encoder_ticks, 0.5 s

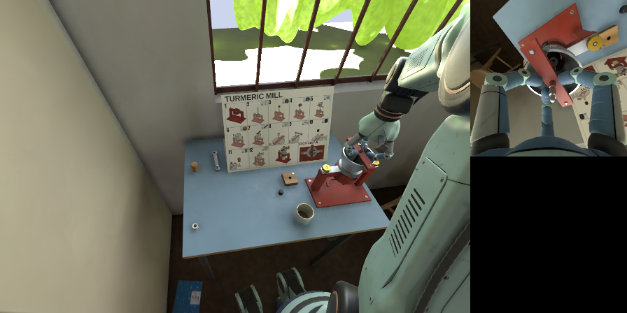R joints 46 12 106 6 54 -67, 296 -330 198, -2 -5 -100, 95 31 -3, 22, tips 0 -19 131, 21 12 132, -13 4 130. Torso joints 192. Base. Camera 49 183 676, 60 -23 -77, -35 -94 0
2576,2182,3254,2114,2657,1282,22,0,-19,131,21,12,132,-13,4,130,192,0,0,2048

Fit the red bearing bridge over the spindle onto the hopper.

2575,2182,3255,2115,2657,1282,31,0,-24,131,24,14,132,-17,6,130,192,0,0,2048
